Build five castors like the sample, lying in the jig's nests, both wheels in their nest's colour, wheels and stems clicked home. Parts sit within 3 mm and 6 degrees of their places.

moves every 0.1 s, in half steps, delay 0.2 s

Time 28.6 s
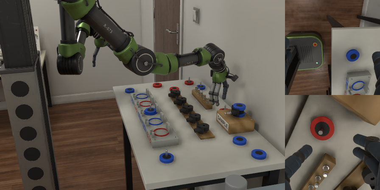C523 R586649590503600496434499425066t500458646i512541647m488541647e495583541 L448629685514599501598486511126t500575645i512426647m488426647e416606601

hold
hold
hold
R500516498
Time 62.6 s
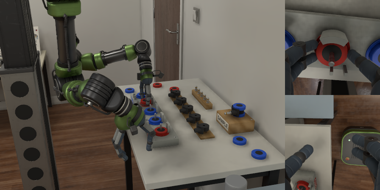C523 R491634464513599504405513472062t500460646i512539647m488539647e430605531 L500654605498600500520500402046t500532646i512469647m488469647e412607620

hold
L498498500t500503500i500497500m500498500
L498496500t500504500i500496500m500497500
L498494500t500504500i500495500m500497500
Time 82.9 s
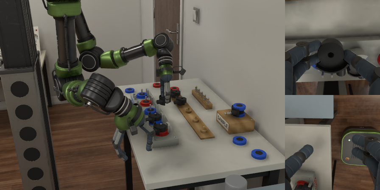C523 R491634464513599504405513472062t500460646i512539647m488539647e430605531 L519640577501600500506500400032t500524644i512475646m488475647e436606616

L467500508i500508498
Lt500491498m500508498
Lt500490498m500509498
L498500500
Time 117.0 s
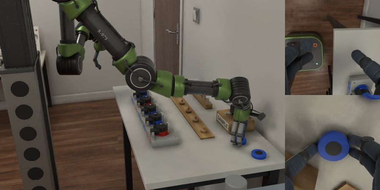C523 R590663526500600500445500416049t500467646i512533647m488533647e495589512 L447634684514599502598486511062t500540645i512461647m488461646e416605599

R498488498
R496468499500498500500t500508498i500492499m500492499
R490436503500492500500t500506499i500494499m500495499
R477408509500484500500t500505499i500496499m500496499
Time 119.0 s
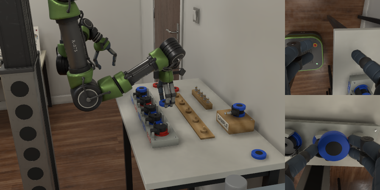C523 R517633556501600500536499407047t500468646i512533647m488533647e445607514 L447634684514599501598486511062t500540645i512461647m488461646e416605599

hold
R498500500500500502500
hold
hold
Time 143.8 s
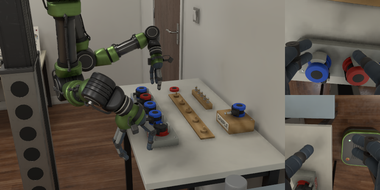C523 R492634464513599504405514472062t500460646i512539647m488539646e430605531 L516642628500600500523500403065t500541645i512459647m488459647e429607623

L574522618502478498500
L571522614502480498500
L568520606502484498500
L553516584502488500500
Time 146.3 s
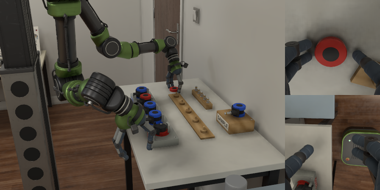C523 R492634464513599504405514472062t500460646i512539647m488539646e430605531 L540663664500600500544500410065t500541645i512459647m488459647e456597640

Lt500495500i500505500m500505500
Lt500495500i500505500m500505500
Lt500495500i500505500m500505500
Lm500505500
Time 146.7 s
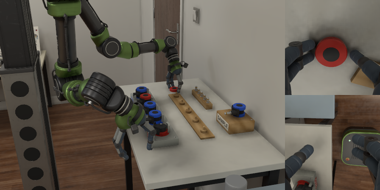C523 R492634464513599504405514472062t500460646i512539647m488539646e430605531 L540663664500600501544500410056t500536645i512464647m488463647e456597640

Li500503500m500502500
Lt500494499i500505499m500505499
L498490496t500490498i500508499m500508499
L498472496t500489498i500509499m500509499
L495452478500502500500m500509499
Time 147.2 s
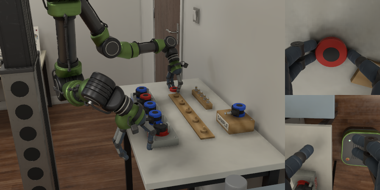C523 R492634464513599504405514472062t500460646i512539647m488539646e430605531 L540663664500600500544500410048t500532645i512467647m488467647e456597640

L489436447500504500500t500493499i500506499m500507499
L480436410500506500500t500495499i500505499m500506499
L475446380500506500500t500497499i500503499m500504499
L473460364498508500500t500497500
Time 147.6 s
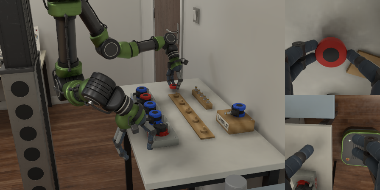C523 R492634464513599504405514472062t500460646i512539647m488539646e430605531 L539656660500600500543500410045t500530645i512469647m488468647e454598638

L472470358498510500500t500498500i500502500m500503500
L472476358498512500500t500497500
L472480358500512500500t500496499
L472480356498512500500
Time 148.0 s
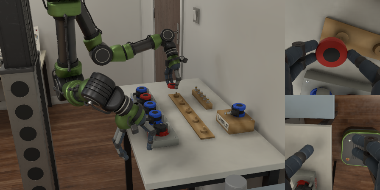C523 R491634464513599504405514472062t500460646i512539647m488539646e430605531 L535648638500600500539500408046t500532645i512469646m488468646e446603629

L472480356498514500500t500497499
L470480357498514500500t500498500i500502500
L472480358498514500500m500502499
L470480359498514500500
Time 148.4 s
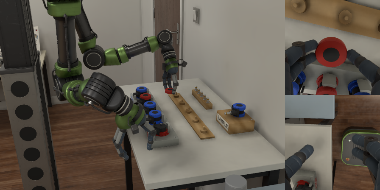C523 R492634464513599504405514472062t500460646i512539647m488539646e430605531 L530645612500600500532500405046t500531645i512468647m488467647e439605622

L472480358498514500500
L472480358498514500500
L472480356498512500500
L470480357498512500500m500503500
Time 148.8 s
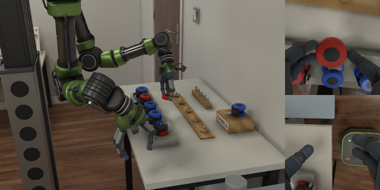C523 R492634464513599504405514472062t500460646i512539647m488539646e430605531 L524641586500600500523500403047t500532645i512468647m488467646e438605617

L470480357498510500500
L472478360498508498500
L473480364498508500500m500502500
L477482382
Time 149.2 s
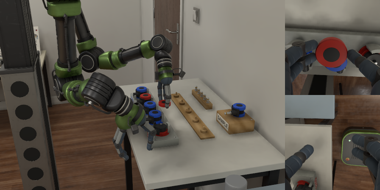C523 R492634464513599504405514472062t500460646i512539647m488539646e430605531 L519638560500600500516500401047t500532645i512469647m488467647e440604610

L481486412498504500500t500498500i500501500
L487490445
L491494475
Lt500499500
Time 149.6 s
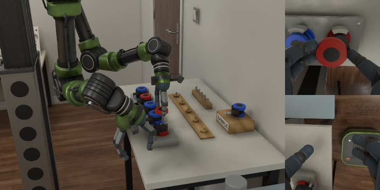C523 R492634464513599504405514472062t500460646i512539647m488539646e430605531 L515635538499600500512500401047t500532645i512468647m488467647e444602602

Lm500501500
hold
hold
L498498502500502500500
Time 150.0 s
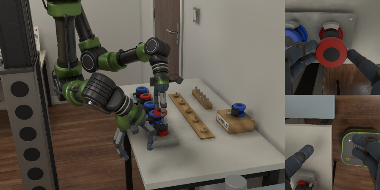C523 R492634464513599504405514472062t500460646i512539647m488539646e430605531 L514634535500600500512500401047t500532646i512468647m488467647e444601601

L498502502
L498516502500500498500
L498534502502500498500
L498546502501500496500
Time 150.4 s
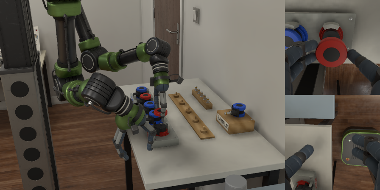C523 R492634464513599504405514472062t500460646i512539647m488539646e430605531 L514634535500600499511500401047t500532646i512468647m488467647e445601601

L499548504
L499540504
L498530502
L498518500
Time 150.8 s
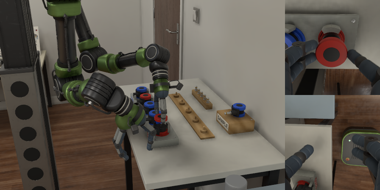C523 R492634464513599504405514472062t500460646i512539647m488539646e430605531 L514642535501600500511500401047t500532646i512468647m488467647e443602602

L498510500
L498506502
L496506502
hold
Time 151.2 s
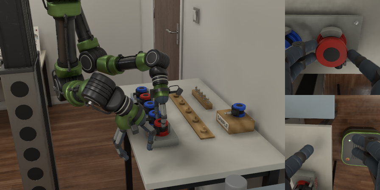C523 R492634464513599504405514472062t500460646i512539647m488539646e430605531 L515646535501600500511500401047t500532646i512468647m488467647e442602602

hold
hold
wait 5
L498496502t500499500i500500499m500501500
Lt500499500i500501500m500501500
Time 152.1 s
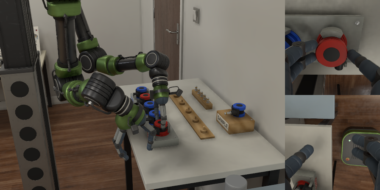C523 R492634464513599504405514472062t500460646i512539647m488539646e430605531 L514647535501600500511500401048t500532646i512468647m488467647e442603603

L498494502t500502500i500498500m500498500
L498492502t500503500i500497500m500497500
L498478502t500505500i500495500m500495500
L496464502t500507500i500493500m500494500
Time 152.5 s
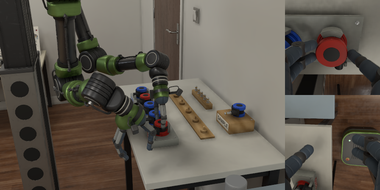C523 R492634464513599504405514472062t500460646i512539647m488539646e430605531 L514646535502600500511500401049t500533646i512468647m488466647e442603603

L496454501i500495500m500496500
L498454500
L498466500
hold
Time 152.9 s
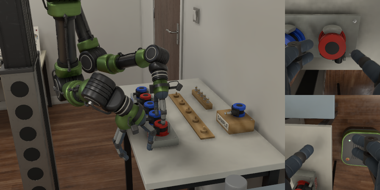C523 R492634464513599504405514472062t500460646i512539647m488539646e430605531 L514640535502600500511500401062t500540646i512461647m488461647e442602602

hold
hold
B500501499
B495507490
B487518475
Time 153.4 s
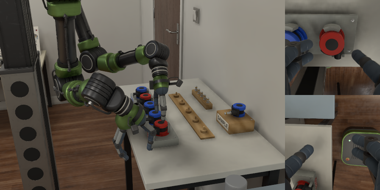C523 R492634464513599504405514472062t500460646i512539647m488539646e430605531 L514637535502600500511500401062t500540646i512461647m488461647e443602602

B478530458
L489494507500500498500 B472540445
B469546436
B468548434
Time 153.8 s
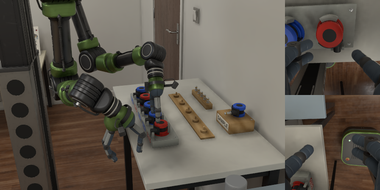C523 R480635463513599503403513478062t500460646i512539647m488539646e421605536 L507638533501600500504500400062t500540646i512461647m488461647e439602605

B470545438
B474538448
B482527461
B490515478
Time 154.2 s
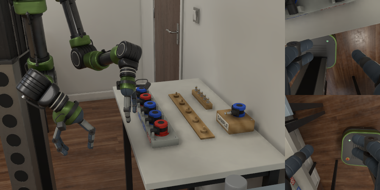C523 R441633471514599500401514497062t500460646i512539647m488539646e399605551 L481637534502600500485500401062t500540646i512461647m488461647e431602616

hold
hold
hold
hold
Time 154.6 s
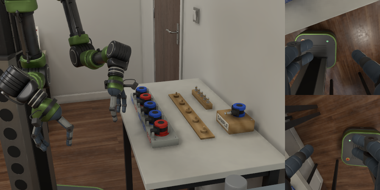C523 R428633476514599499401514505062t500460646i512539647m488539646e392605558 L473637535502600499478500403062t500540646i512461647m488461647e428602621

hold
hold
hold
hold
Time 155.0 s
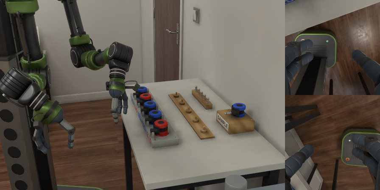C523 R429634474514599499401514505062t500460646i512539647m488539646e392605558 L474638534502600500478500403062t500540646i512461647m488461647e428602620

hold
hold
hold
hold
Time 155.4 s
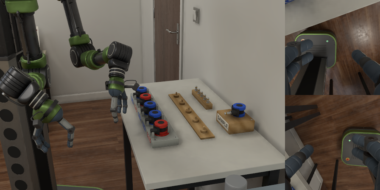C523 R428634475514599499401514505062t500460646i512539647m488539646e392605558 L473637534502600500478500403062t500540646i512461647m488461647e428602620

L515500504500494500500t500492500i500508500m500508500
L535502504500488500500t500488500i500512500m500512500
L569502503500472500500t500488500i500512500m500512500
L593504504502458502500t500487500i500513500m500513500
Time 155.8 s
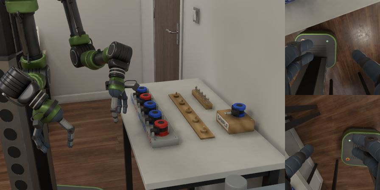C523 R428634475514599499401514505062t500460646i512539647m488539646e392605558 L474637534502600500479500402060t500539646i512462647m488462647e428602620

L613504504502440502500t500488500i500513500m500512500
L620506505502430502500t500490497i500508498m500508498
L620506507502430500500t500496499i500503499m500503499
L614506506502440500500t500492497i500507498m500507498
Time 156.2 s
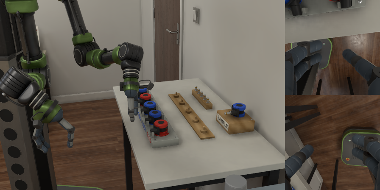C523 R428634475514599499401514505062t500460646i512539647m488539646e392605558 L489638534500600501502501400029t500523646i512478647m488477647e435599617

L591504504502458500500t500482493i500515495m500515495
L565502504500474500500t500498500i500502500m500502500
L535500504500486498500t500491497i500508498m500508498
Lt500511505i500492503m500493503
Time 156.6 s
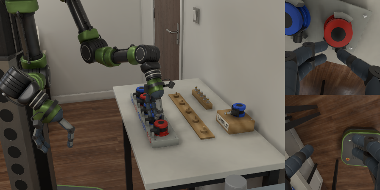C523 R428634475514599499401514505062t500460646i512539647m488539646e392605558 L510640535498600503539503408008t500512642i512487645m488487645e444594611

hold
hold
Li500497501
L498500502
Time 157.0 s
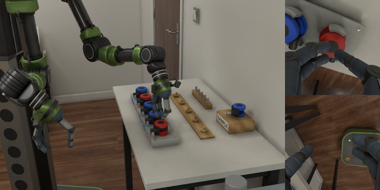C523 R428634475514599499401514505062t500460646i512539647m488539646e392605558 L514640535499600503545503411011t500514644i512486646m488486645e446592610

L498512502
L498524502
L496532502500502500500
L496532502
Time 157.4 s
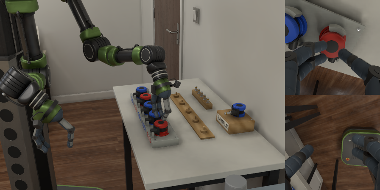C523 R428634475514599499401514505062t500460646i512539647m488539646e392605558 L514641535499600503545503411018t500518646i512483646m488484646e446592610

L498530502
L497534504
L497534504
L497530504m500500501
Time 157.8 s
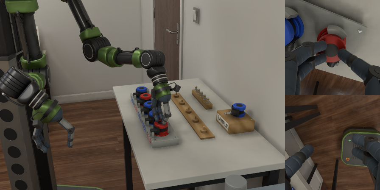C523 R428634475514599499401514505062t500460646i512539647m488539646e392605558 L514644535499600502544502410017t500517645i512482646m488483646e446592610

L497518504t500501501i500500501
L497500506t500496499i500504499m500503499
L496476513t500491497i500508498m500507498
L493456523t500489496i500509497m500509497
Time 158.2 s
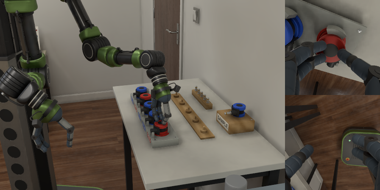C523 R428634475514599499401514505062t500460646i512539647m488539646e392605558 L515645534500600502544502410017t500516645i512482646m488483646e447592610

L486450550t500505502i500498501m500498501
L478466581
L475486602m500494502
L477496604
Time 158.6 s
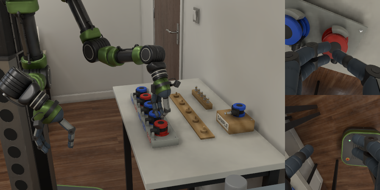C523 R429634474514599499401514505062t500460646i512539647m488539646e392605558 L514639538499600503544503410003t500509642i512489644m488489644e445594612

L482508579
L488518550
L493530523
L497534510
